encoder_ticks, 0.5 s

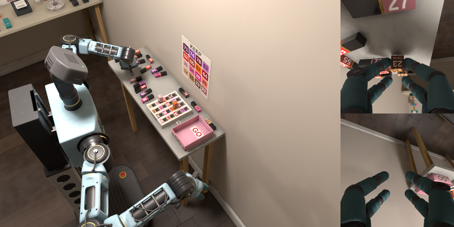R joints 88 114 -76 122 107 -74 -110, 374 -432 186, 41 22 -88, -48 88 0, 27, tips 19 -22 131, 19 21 131, -19 21 131, -19 -21 131. L joints 50 84 -62 121 49 -98 27, 400 479 63, 9 58 -81, -99 16 0, 18, tips 19 17 131, 19 -17 131, -19 -16 131, -19 16 131. Torso joints 585. Base. Camera 123 -836 1228, 23 58 -78, 91 -42 -4
3054,3349,1186,3437,3265,1204,792,27,19,-22,131,19,21,131,-19,21,131,-19,-21,131,2620,3007,1339,3422,2603,929,2355,18,19,17,131,19,-17,131,-19,-16,131,-19,16,131,585,0,0,2048

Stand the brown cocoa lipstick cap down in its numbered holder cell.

3054,3348,1187,3437,3265,1203,793,27,19,-22,131,19,21,131,-19,21,131,-19,-21,131,2712,2935,1430,3541,2674,778,2258,15,19,15,131,19,-15,130,-19,-17,131,-19,17,131,585,0,0,2048
